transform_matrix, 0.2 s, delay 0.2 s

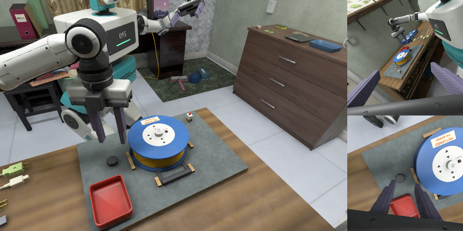R 394 -419 906, 3 0 -100, 94 35 3, 48. L 323 271 1068, 12 -96 -26, -91 0 -42, 128. Base. Camera 676 -695 1282, -29 73 -62, 92 40 4
right matrix: -0.346 0.938 0.035 0.394 0.938 0.346 -0.001 -0.419 -0.013 0.032 -0.999 0.906; gripper: 0.048
left matrix: -0.405 -0.906 0.120 0.323 -0.283 -0.001 -0.959 0.271 0.869 -0.423 -0.256 1.068; gripper: 0.128
base: 0.000 0.000 0.000

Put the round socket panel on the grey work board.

right matrix: 0.383 0.913 0.144 0.426 0.923 -0.384 -0.020 -0.382 0.037 0.141 -0.989 0.924; gripper: 0.045
